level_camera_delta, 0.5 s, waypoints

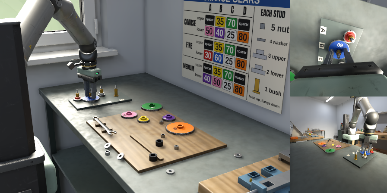R -243 468 1437, 0 100 0, -72 0 69, 33. Base. Camera 506, 0 32 95, 100 1 0

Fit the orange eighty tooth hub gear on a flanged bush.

R513443489500500500505 B500500500
